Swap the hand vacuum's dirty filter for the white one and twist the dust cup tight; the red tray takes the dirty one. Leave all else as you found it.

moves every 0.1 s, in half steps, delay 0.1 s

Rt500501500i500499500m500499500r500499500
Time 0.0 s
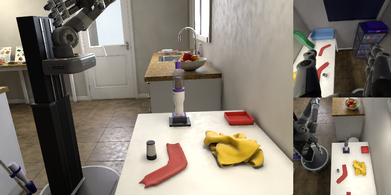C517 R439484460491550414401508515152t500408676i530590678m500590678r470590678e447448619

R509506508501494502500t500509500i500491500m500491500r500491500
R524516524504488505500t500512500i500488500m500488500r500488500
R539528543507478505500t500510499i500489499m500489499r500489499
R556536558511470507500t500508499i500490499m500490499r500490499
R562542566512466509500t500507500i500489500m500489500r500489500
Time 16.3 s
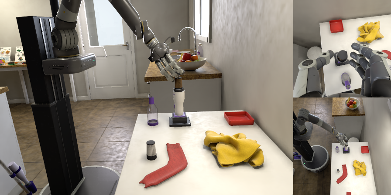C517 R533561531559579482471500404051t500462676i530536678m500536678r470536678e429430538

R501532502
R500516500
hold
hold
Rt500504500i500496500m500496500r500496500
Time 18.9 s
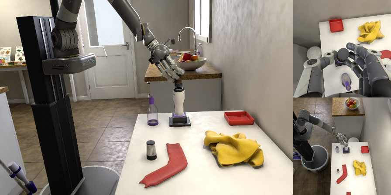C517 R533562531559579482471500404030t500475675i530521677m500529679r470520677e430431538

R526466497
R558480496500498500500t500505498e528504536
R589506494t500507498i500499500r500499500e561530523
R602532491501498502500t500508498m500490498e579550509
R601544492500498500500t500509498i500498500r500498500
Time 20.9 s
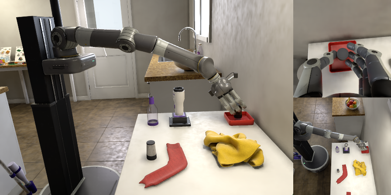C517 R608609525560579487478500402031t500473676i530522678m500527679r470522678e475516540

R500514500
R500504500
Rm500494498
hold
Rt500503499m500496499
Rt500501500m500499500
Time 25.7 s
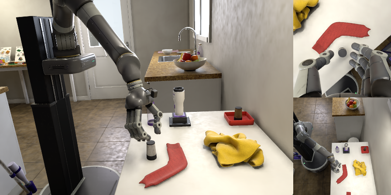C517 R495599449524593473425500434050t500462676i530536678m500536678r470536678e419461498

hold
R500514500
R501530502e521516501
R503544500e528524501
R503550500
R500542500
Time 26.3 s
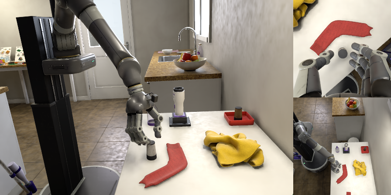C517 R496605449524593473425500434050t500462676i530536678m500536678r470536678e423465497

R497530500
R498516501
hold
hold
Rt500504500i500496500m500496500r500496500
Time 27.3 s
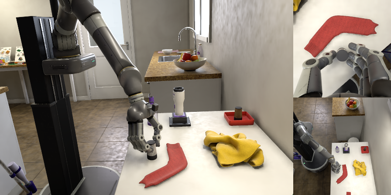C517 R496612449524593473425500434034t500470676i530528678m500528678r470527678e427469497

Rt500512497i500494499m500493499r500493499
Rr500495499
Rt500508498i500496499m500491498r500497499
R500500500m500488497r500497499
Ri500498500r500498500
R500498500
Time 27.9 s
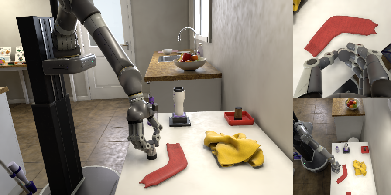C517 R496612449524593473425500434030t500476674i530521676m500529679r470521676e427469497

R502480503t500507498i500499500m500487497
R505456509500498500500
R513438530500494500500
R524430553500490500500
R530430568500486500500
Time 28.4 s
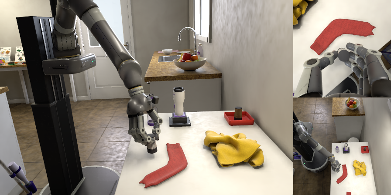C517 R497604452525593473426500433030t500476675i530520676m500529679r470520676e424463499

R534434575501484502500
R536440578501484502500
R537444580501484502500
R537446583501482502500
R537446583500482500500
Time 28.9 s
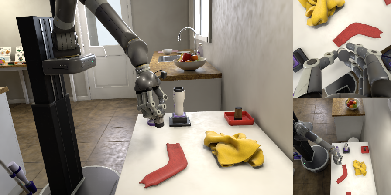C517 R506586472528593477437500423030t500476675i530520676m500529679r470520676e423449508

R537446580502482499500
R537448583503482500500
R537450583501482502500
R538452584500480500500
R541452585500482500500
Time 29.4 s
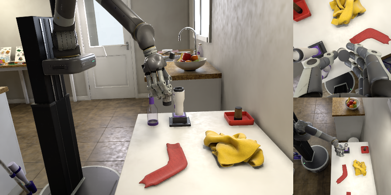C517 R517571495531593482451500413030t500476675i530520676m500529679r470520676e422441516

R540454586501484502500
R541458585502484499500
R540462586502484499500
R540474586501486502500
R536488578500488500500
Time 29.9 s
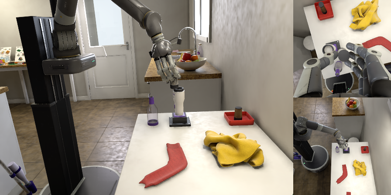C517 R528559519534593487465500406030t500476675i530520676m500529679r470520676e424437523

R525508554
R511522527502496499500
R503526508t500506499i500499500m500486496r500499500e517508502
R500520500
R500510500500500500500
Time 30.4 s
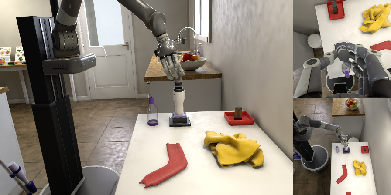C517 R534561531535593490471500404030t500476675i530520676m500529679r470519676e431438527

Rm500487496
Rm500489497
Rt500506498i500501500m500490497r500501500
Rt500505499i500501501
R500504500497500500500r500501501
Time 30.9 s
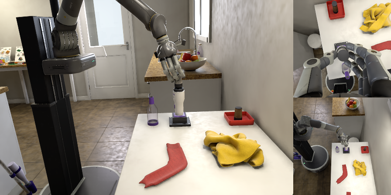C517 R534563531535593490471500404030t500475675i530520676m500528679r470519676e432439527

R500508500496500501500
R500510500t500505499
R500510500i500501500m500492498r500501500
R500510500499500498500t500504499
R500512500m500493498
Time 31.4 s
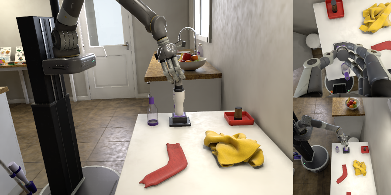C517 R534565531534593488471498404030t500474676i530521677m500528678r470520677e433439528

R498516501t500503499i500501500r500501500
R500516500
R500510500t500504499m500492498
Rt500505499
Rt500506498i500499500m500491498r500499500
hold
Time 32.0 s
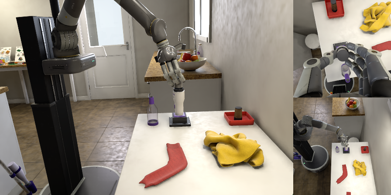C517 R534568531535593488471498404031t500474676i530522677m500527678r470521677e435440528

Rt500504499m500493499
Rt500501500i500501500m500498500r500501500
Rt500499500m500501500
Rt500497500i500503500m500502500r500503500
Rt500496500i500504500m500503500r500504500
Rt500495500i500505500m500504500r500505500
Rt500494500i500508501m500505500r500508501
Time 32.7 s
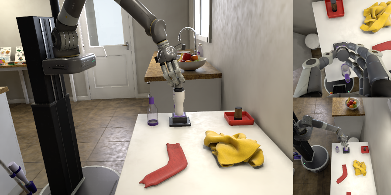C517 R534568531535593488471498404037t500471676i530524677m500531679r470524677e435440528

Rm500501500r500507501
Ri500505500m500500499
Rm500499499r500503500
hold
Ri500501500
hold
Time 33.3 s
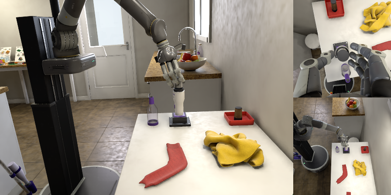C517 R534568531535593488471498404044t500465676i530532678m500533678r470532678e435440528

hold
R500476500t500492500i500508500m500508500r500508500
R494456499500496503500t500484500i500516500m500516500r500516500
R466458502499484508500
R437476501498468514500
R422502501499454521500
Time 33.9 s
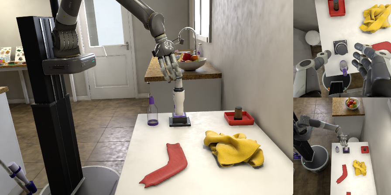C517 R529561532532594490480496402071t500452676i530546678m500547678r470546678e430437527

R416524500500446526500
R419540500500442526500
R424546501498442527500
R431556503498446527500
R440564504499450524500
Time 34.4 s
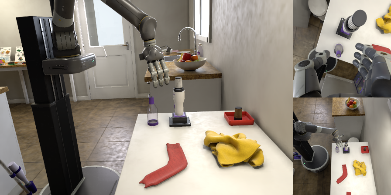C517 R507569532512599499532495405075t500450676i530548678m500548678r470548678e420442514

R460560501499462518500
R480546500500478513500
R494526502499490506500
hold
hold
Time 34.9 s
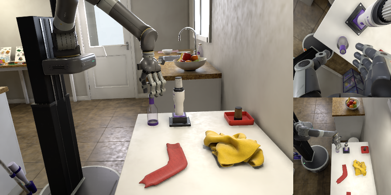C517 R499581533501600500555500417075t500450676i530548678m500548678r470548678e424452507

hold
R499520498
R499542498
R502564499
R502580499500500500500
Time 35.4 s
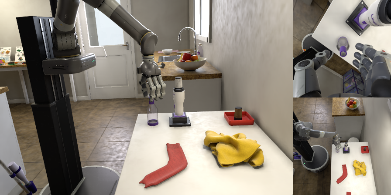C517 R499587532500600500555500417075t500450676i530548678m500548678r470548678e426455506

R500584500
R500576500
R498560501
R498542501
R500522500
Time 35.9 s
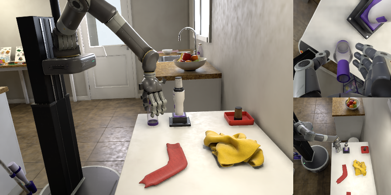C517 R499608532500600501555501417075t500450676i530548678m500548678r470548678e435467503

hold
hold
Rt500504500i500496500m500496500r500496500
Rt500512500i500488500m500488500r500488500
Rt500512500m500488500r500488500
Rt500512500i500488500m500488500r500488500
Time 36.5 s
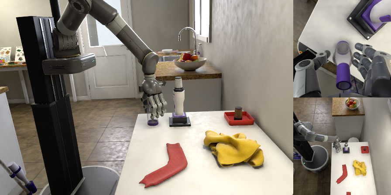C517 R499609532500600500555500417067t500454676i530544678m500544678r470544678e436469503

Rt500512500i500489501m500502500r500488500
Rt500500499i500489501r500488500
Rt500498499i500488500r500488500
Rt500506498i500499499m500493499r500500499
Rt500519496i500498498m500489499r500498498
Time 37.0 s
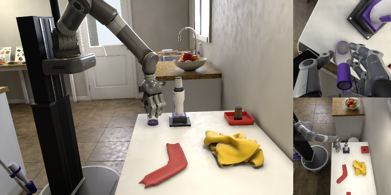C517 R499609532500600500555500417057t500461676i530526679m500542678r470525678e436469503

Rt500529491i500494496m500485497r500494496
Rt500528491i500490496m500483496r500490496
Ri500489496m500480495r500488496
Ri500489497m500479496
hold
hold
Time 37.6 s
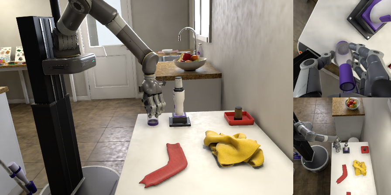C517 R499609532500600500555500417051t500467675i530526677m500541678r470526677e436469503

R500478500500496500500
R500452500500490500500
R500426500500476500500
R502410499500464500500
R504400499498454501500e452464494
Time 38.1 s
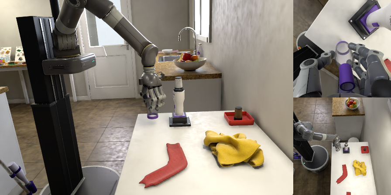C517 R499597532501600500566500425051t500467675i530526677m500541678r470526677e432464503

R507396499500446503500e454472493
R513398500501442502500
R517400499501440502500
R520404500500440503500
R526406497500440503500
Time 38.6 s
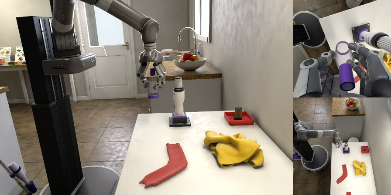C517 R502569532501600500595499468051t500467675i530526677m500541678r470526677e420455502

R536408497501438502500
R547412499501438502500
R566426497500440500500
R582440497500444500500e559546497
R592456497498448501500e577580491
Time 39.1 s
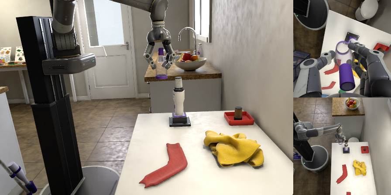C517 R515546531500600500597499525051t500467675i530526677m500541678r470526677e421456502

R590472495498456501500e583594496
R573496496500468500500i500490498m500478496r500488497e570584501
R549512497499478498500e548556506
R523518500
R507518499499498498500
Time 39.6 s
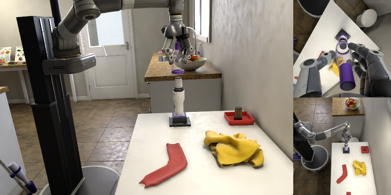C517 R534543530499600501584500555051t500467675i530526678m500541678r470526677e439476501

R500512500
R500504500
hold
hold
R498518497503500498500
R495538494508500494500
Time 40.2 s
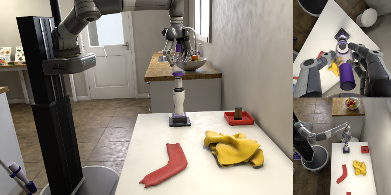C517 R534545530500600500584500555051t500467675i530526678m500541678r470526677e440478501

R495556494
R498562497
R500552503
R501534502
R499520498
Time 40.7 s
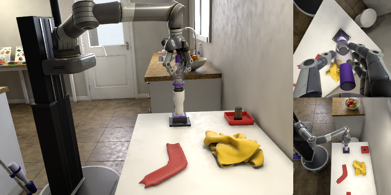C517 R534558530502600504584496555051t500467675i530526678m500541678r470526677e438487496

R499514498
R500512500e499516496
R500510500t500525492m500478495
R498512501
R500512500
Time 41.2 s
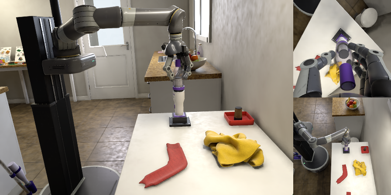C517 R533563530503600504583496555051t500467675i530526678m500541678r470526677e438491496

R500508500
hold
hold
R498504501500520500500
R498504501500546500500
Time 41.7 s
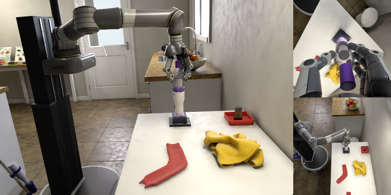C517 R533564530503600503585496553051t500467675i530525678m500541678r470526677e438492496

R500504503500568500500
R498504504500584500500
R498504504502592499500e497456512
R501504504502594499500
R501504504500594500500
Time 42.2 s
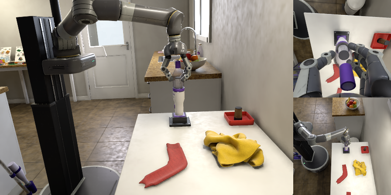C517 R533564531505600501598496483051t500467675i530525678m500541678r470526677e438481498

R501504504500592500500
R502504503500592500500e508460527
R502504503500592500500
R504504502500592500500
R504504502499592498500
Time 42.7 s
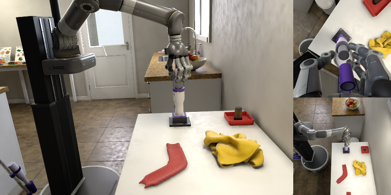C517 R534565531503600497549496413051t500467675i530525678m500541678r470526677e440468506

R503504500499592498500
R503504500500592500500
R503504500500592500500
R504504499500592500500i500491497m500477494r500489497
R502504499500592500500
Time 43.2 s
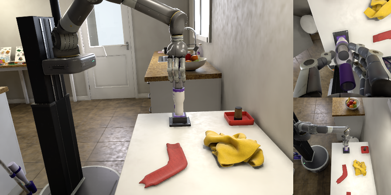C517 R535565531500600496464496407051t500467675i530525678m500541678r470526677e445459517

R503504498500590500500e513490526
R502504499498576501500e508506504
R502502499498560501500e503520485
R502502499500546500500e501520482
R500502500500532500500e499516486
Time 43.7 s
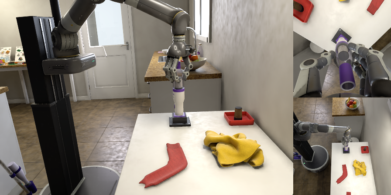C517 R536565531497600497412496453051t500467675i530525677m500541678r470526677e447458520

R498502501500518500500
Ri500495498m500478494r500487496
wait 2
Rt500513497i500497499m500489498r500493498
Rt500499500i500499500m500500501r500499500
Rt500499500i500501500m500501500r500501500
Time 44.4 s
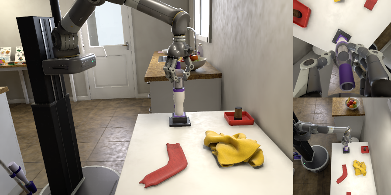C517 R536565531497600497408496461051t500466675i530523677m500541678r470528678e447460518

Rt500498500i500503500m500502500r500502500
Rt500497500i500505500m500504500r500504500
Rt500492500i500515501m500508500r500512500
Rt500488500i500520501m500509500r500516500
R500500500t500491500i500518501m500504500r500511500
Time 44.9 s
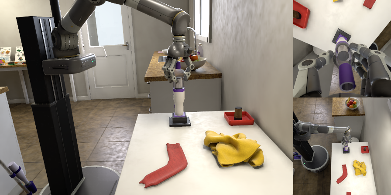C517 R535566531497600497407496463064t500460676i530533677m500548678r470536678e447460518

Rt500496500i500508500m500499500
Rm500495500
Ri500499500m500494500
hold
hold
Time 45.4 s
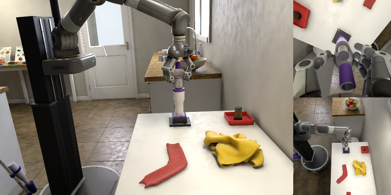C517 R536566531497600497407496463068t500454676i530545678m500546678r470544678e447460519

hold
R500476500t500491500i500508500m500508500r500509500e494500492
R498448501498498501500t500483500i500516500m500516500r500516500e487494490
R491422502493490495500e470466498
R484406505487478487500
R461400512481468482500t500496500
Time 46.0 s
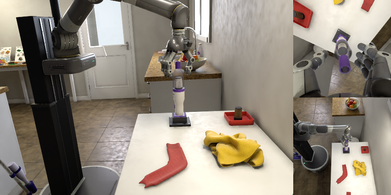C517 R535555531499600495408497460093t500442676i530557678m500557679r470557678e443457517

R442408517477460480500
R431426519477460480500r500501500e392416518
R428442518478464482500
R436458515484472487500
R448470515489482493500
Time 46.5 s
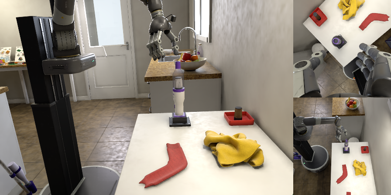C517 R520533535522595478427501431099t500438676i530560678m500560678r470560678e416433523

R471484508495492497500
R491496502
R502502499501500502500
hold
hold
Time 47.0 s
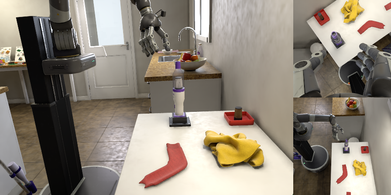C517 R513529537528593475434500425099t500438676i530560678m500560678r470560678e406427527

hold
hold
hold
hold
hold
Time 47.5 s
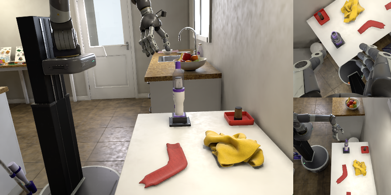C517 R513529537528593475434500425099t500438676i530560678m500560678r470560678e406427527

hold
hold
hold
hold
hold
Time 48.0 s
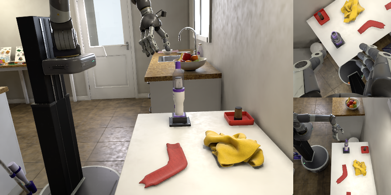C517 R513529537528593475434500425099t500438676i530560678m500560678r470560678e406427527

done
